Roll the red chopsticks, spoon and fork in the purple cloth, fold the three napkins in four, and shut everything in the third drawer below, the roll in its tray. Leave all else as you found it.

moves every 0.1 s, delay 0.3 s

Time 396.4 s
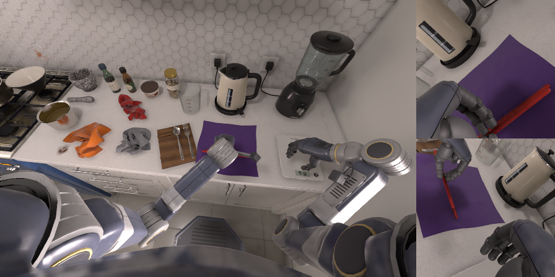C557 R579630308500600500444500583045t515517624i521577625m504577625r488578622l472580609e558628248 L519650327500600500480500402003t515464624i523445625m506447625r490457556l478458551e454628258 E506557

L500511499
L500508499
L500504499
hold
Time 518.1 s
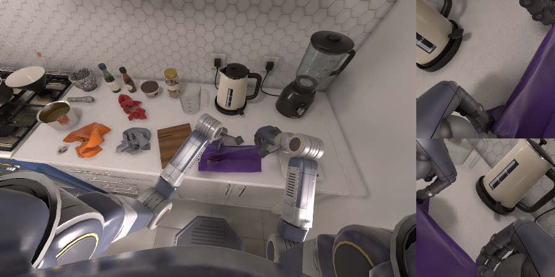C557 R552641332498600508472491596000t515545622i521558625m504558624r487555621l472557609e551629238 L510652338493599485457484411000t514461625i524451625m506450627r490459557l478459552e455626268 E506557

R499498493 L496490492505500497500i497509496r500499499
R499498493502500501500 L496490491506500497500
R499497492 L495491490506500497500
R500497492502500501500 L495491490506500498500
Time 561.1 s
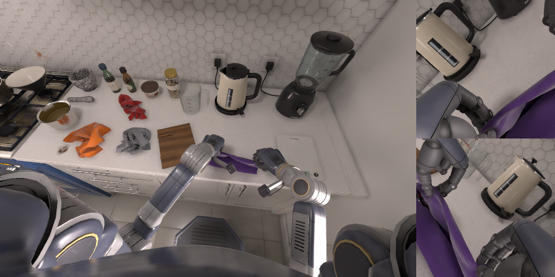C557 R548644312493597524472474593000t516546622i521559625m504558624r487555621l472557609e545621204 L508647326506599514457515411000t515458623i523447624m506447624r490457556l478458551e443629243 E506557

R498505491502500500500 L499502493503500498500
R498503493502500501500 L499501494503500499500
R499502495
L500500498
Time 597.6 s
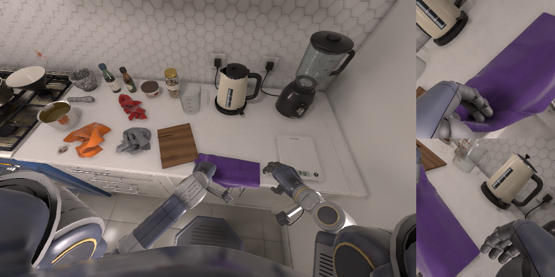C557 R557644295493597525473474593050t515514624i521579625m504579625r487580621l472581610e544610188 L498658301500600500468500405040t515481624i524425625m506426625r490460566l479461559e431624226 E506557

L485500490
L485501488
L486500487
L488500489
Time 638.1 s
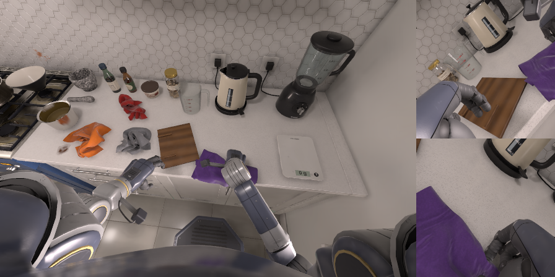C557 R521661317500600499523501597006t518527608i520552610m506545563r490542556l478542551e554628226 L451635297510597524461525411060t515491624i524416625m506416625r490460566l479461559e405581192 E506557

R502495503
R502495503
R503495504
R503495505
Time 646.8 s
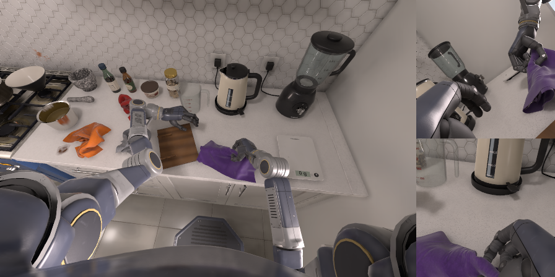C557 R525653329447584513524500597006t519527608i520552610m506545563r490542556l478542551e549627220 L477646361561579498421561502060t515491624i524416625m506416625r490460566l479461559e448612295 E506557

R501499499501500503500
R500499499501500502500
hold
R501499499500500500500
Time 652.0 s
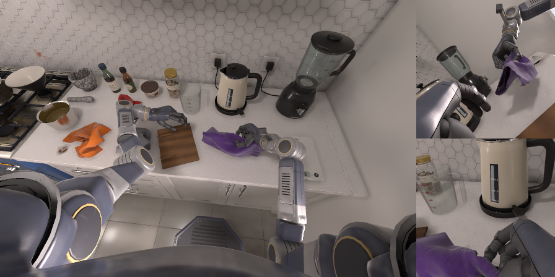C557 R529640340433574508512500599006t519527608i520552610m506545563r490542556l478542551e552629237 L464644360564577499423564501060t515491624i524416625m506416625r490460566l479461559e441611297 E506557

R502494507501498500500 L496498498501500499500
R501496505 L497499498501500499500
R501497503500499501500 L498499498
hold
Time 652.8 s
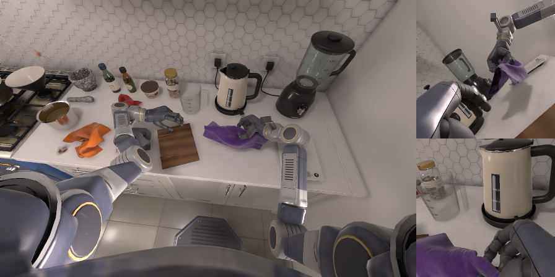C557 R530636346432573504506500600006t519527608i520552610m506545563r490542556l478542551e555629247 L461644359567574501426567500060t515491624i524416625m506416625r490460566l479461559e440611297 E506557

hold
hold
hold
hold
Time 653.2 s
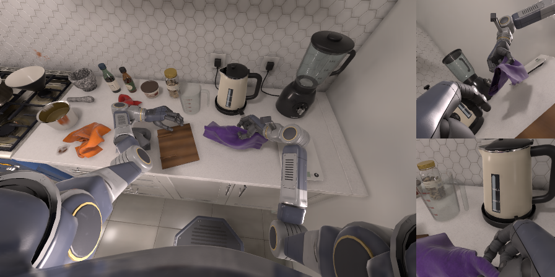C557 R530636346432573504506500600006t519527608i520552610m506545563r490542556l478542551e555629246 L461644359567575500425567500060t515491624i524416625m506416625r490460566l479461559e440611297 E506557

L500498498
hold
hold
hold
hold
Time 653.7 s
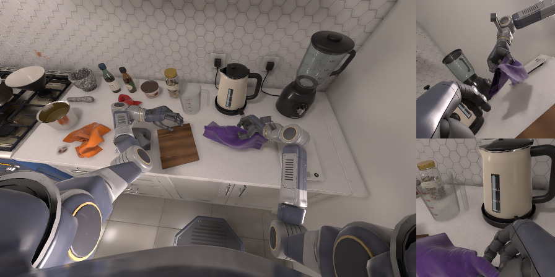C557 R530636346432573504506500600006t519527608i520552610m506545563r490542556l478542551e555629246 L461643359567575500425567500060t515491624i524416625m506416625r490460566l479461559e440611297 E506557

hold
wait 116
R501499499502500499500
R501499500503500499500
R500499500506500499500
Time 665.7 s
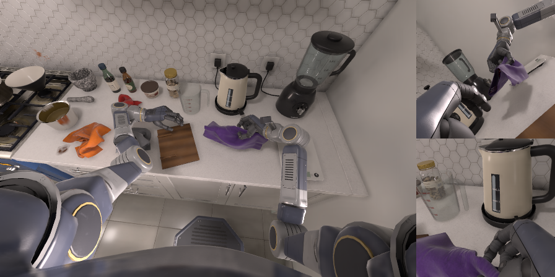C557 R530636346432573504506500600006t519527608i520552610m506545563r490542556l478542551e555629246 L461643359567575500425567500060t515491624i524416625m506416625r490460566l479461559e440611297 E506557

R500499500508500498500
R500499501510500497500
R501499501512500497500
R501500501513500497500
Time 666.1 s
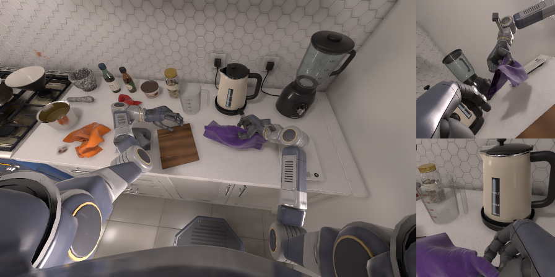C557 R530636347433574509506494600006t519527608i520552610m506545563r490542556l478542551e554629245 L461643359567575500425567500060t515491624i524416625m506416625r490460566l479461559e440611296 E506557

R501500501513501497500
R500500502513501497500
R500500501512500497500
R500500501512500497500
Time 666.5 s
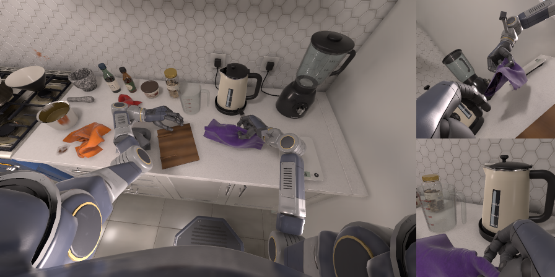C557 R531636349437575522505476597006t519527608i520552610m506545563r490542556l478542551e553629240 L461643359567575500425567500060t515491624i524416625m506416625r490460566l479461559e440611297 E506557

R500501501513500497500
R500501501513499497500
R500501501513500497500
R501501501513500497500
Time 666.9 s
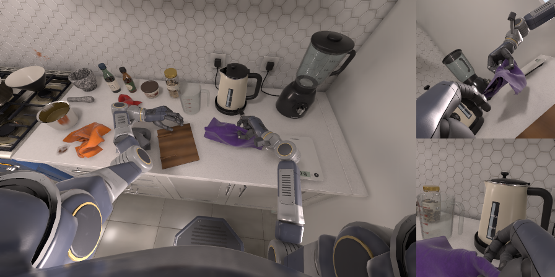C557 R531636350441572536504458591006t519527608i520552610m506545563r490542556l478542551e551629234 L461643359567575500425567500060t515491624i524416625m506416625r490460566l479461559e440611297 E506557

R500502501513500497500
R501501501512500497500
R500501501510500497500
R501500500507500498500
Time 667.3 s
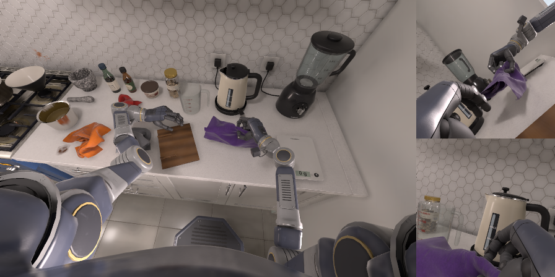C557 R531637352444567549501441581006t519527608i520552610m506545563r490542556l478542551e550629231 L461643359567575500425567500060t515491624i524416625m506416625r490460566l479461559e440611297 E506557

R500500499505500499500
hold
R500499499
hold
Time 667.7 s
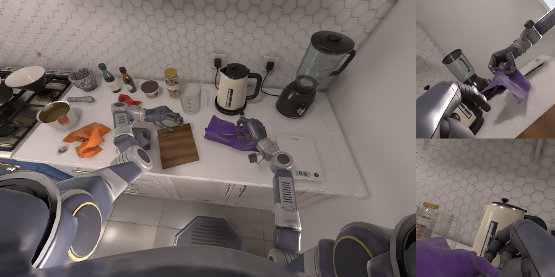C557 R531638353447562558499431572006t519527608i520552610m506545563r490542556l478542551e550629229 L461643359567575500425567500060t515491624i524416625m506416625r490460566l479461559e440611297 E506557

hold
hold
hold
hold
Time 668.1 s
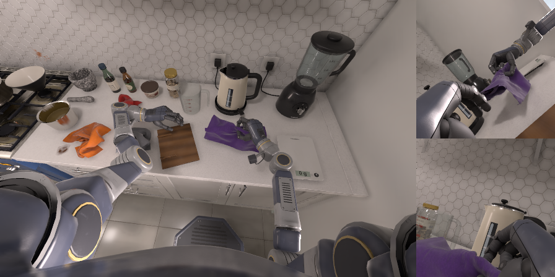C557 R531638353447561558499431572006t519527608i520552610m506545563r490542556l478542551e550629229 L461643359567575500425567500060t515491624i524416625m506416625r490460566l479461559e440611297 E506557

R500498498
hold
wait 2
R500500499
hold
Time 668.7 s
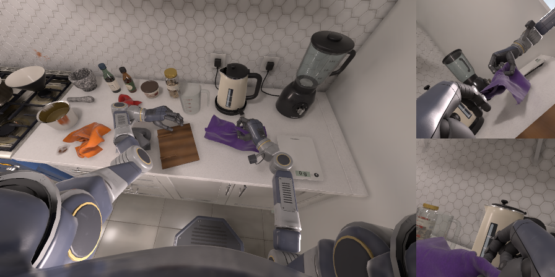C557 R531637353447561558499431572006t519527608i520552610m506545563r490542556l478542551e550629229 L461643359567575500425567500060t515491624i524416625m506416625r490460566l479461559e440611297 E506557

R500499499
hold
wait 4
R501498499
R501498500501500500500
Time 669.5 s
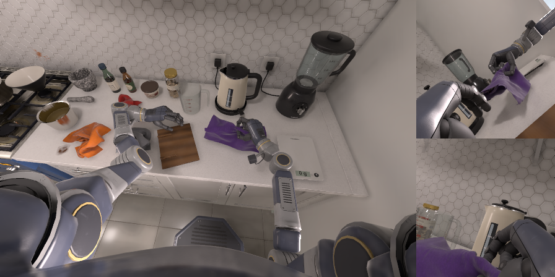C557 R531637353447561558499431572006t519527608i520552610m506545563r490542556l478542551e550629229 L461643359567575500425567500060t515491624i524416625m506416625r490460566l479461559e440611297 E506557

R500496502503500500500
R500495504503500499500
R500494505504500499500
R501494504504500499500
R501494504504500500500
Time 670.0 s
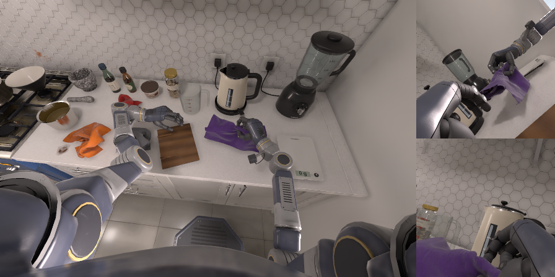C557 R531637354447560559499429571006t519527608i520552610m506545563r490542556l478542551e550629229 L461643359567575500425567500060t515491624i524416625m506416625r490460566l479461559e440611297 E506557

R501494505504500500500
R500495505504500499500
R500495504504500499500
R501495502
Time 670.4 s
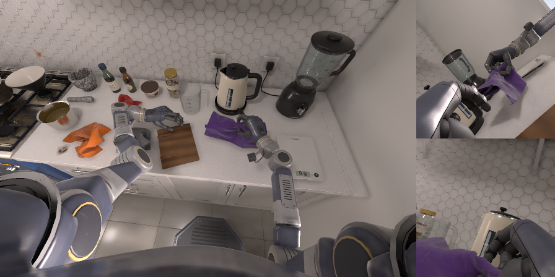C557 R531634356448558563497425567006t519527608i520552610m506545563r490542556l478542551e551629231 L461643359567575500425567500060t515491624i524416625m506416625r490460566l479461559e440611297 E506557

R501496501502500500500
hold
hold
hold
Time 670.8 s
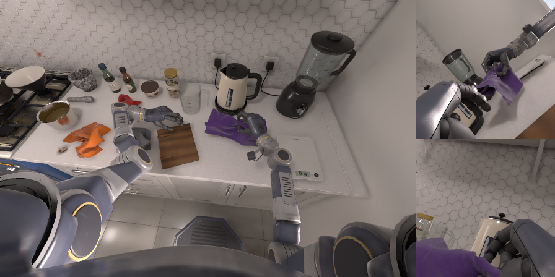C557 R531632358448555565496422563006t519527608i520552610m506545563r490542556l478542551e551629233 L461643359567575500425567500060t515491624i524416625m506416625r490460566l479461559e440611297 E506557

hold
hold
hold
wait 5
R500501498
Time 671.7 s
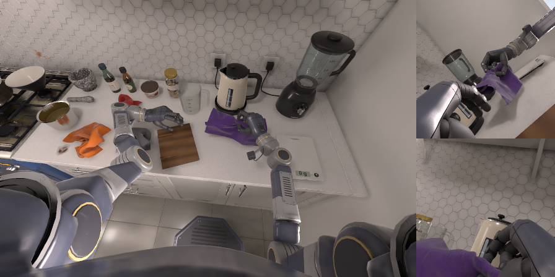C557 R531632359449555566496422562006t519527608i520552610m506545563r490542556l478542551e551629234 L461643359567575500425567500060t515491624i524416625m506416625r490460566l479461559e440611297 E506557

R500503498
R500505497501499500500
R500506497502499499500
R500508496
R499508493
R498508489499500501500
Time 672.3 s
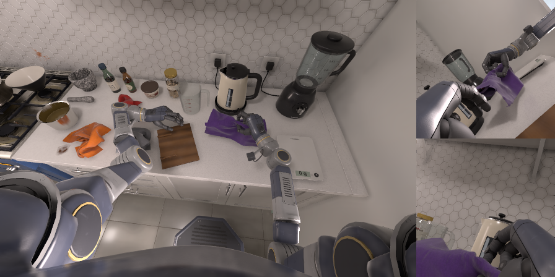C557 R531633358448554566496421562006t519527608i520552610m506545563r490542556l478542551e551629233 L461643359567575500425567500060t515491624i524416625m506416625r490460566l479461559e440611297 E506557

R497508486497500501500
R497508484496500501500
R496507483496500501500
R496508483496500501500
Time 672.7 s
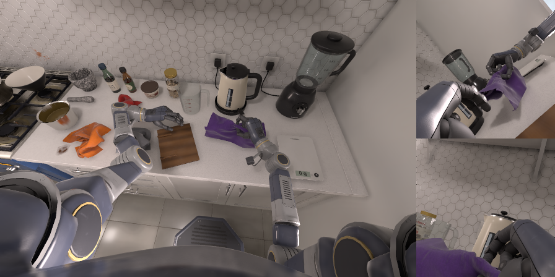C557 R530637356448554566496421561006t519527608i520552610m506545563r490542556l478542551e550629231 L461643359567575500425567500060t515491624i524416625m506416625r490460566l479461559e440611297 E506557

R497507484496500502500
R498506488497500501500
R499503492498500501500
R499501495
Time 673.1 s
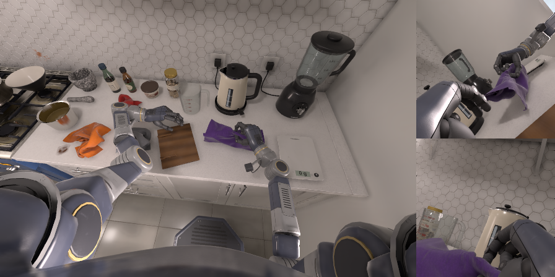C557 R529641349448558563497425566006t519527608i520552610m506545563r490542556l478542551e549628225 L461643359567575500425567500060t515491624i524416625m506416625r490460566l479461559e440611297 E506557

hold
hold
hold
hold
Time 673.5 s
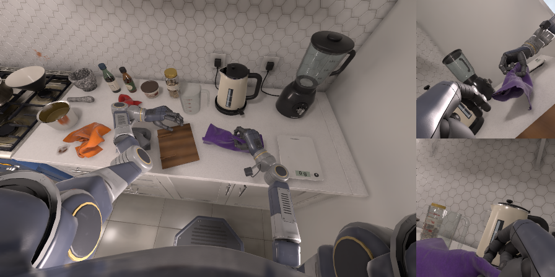C557 R528643345447559561498427569006t519527608i520552610m506545563r490542556l478542551e548628221 L461643359567575500425567500060t515491624i524416625m506416625r490460566l479461559e440611297 E506557

hold
R500501497499500500500
R499503494
R499505491498501500500
R498507488497501499500
R497508486496501499500
R497508486496502500500
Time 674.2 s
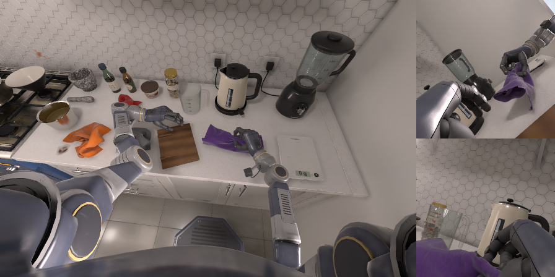C557 R528644344447560560498428569006t519527608i520552610m506545563r490542556l478542551e548627221 L461643359567575500425567500060t515491624i524416625m506416625r490460566l479461559e440611297 E506557

R497508487496502500500
R497508487495502499500
R498508487493502498500
R498507488492503498500
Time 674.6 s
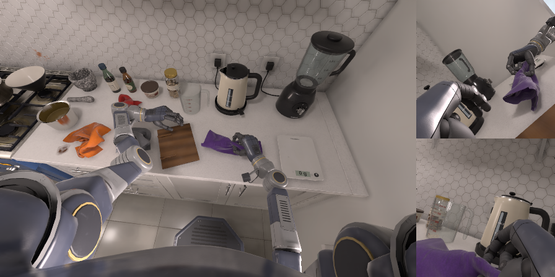C557 R527648339449564558499432573006t519527608i520552610m506545563r490542556l478542551e547626215 L461643359567575500425567500060t515491624i524416625m506416625r490460566l479461559e440611297 E506557

R499506489491504497500
R499506489491504497500
R499506489491504497500
R499506490492503497500
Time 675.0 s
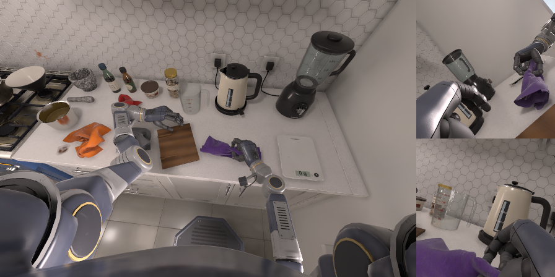C557 R525652334453570553500440580006t519527608i520552610m506545563r490542556l478542551e547624210 L461643359567575500425567500060t515491624i524416625m506416625r490460566l479461559e440611297 E506557

R500504492494503498500
R500503494496502498500
R500501497497501499500
hold
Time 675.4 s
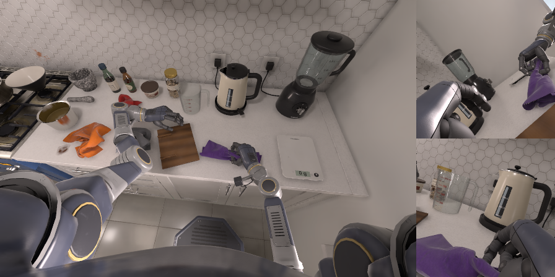C557 R525655330459579546502450587006t519527608i520552610m506545563r490542556l478542551e546623207 L461643359567575500425567500060t515491624i524416625m506416625r490460566l479461559e440611297 E506557

hold
hold
hold
R500501498498500499500
